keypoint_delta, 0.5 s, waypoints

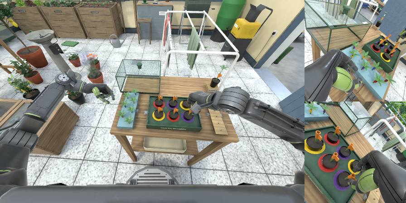R 191 443 302, 0 100 3, -28 -3 96, 10, tips 16 29 124, 15 64 125, 6 43 74, -10 40 66, -21 39 60. L -227 461 376, 65 53 -54, -57 -14 -81, 10, tips 15 -29 124, 16 -64 125, 6 -43 75, -10 -40 66, -21 -39 60. Base. Head 0 52. Camera 550, 0 78 62, 100 0 0

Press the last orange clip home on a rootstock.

R500506500498499506502500493t499505500i500496500m500500499r500500500l501500499 L500500500498500496503501504t500499500i500500500m500500500r500500501l500500500 B500500500 E500500
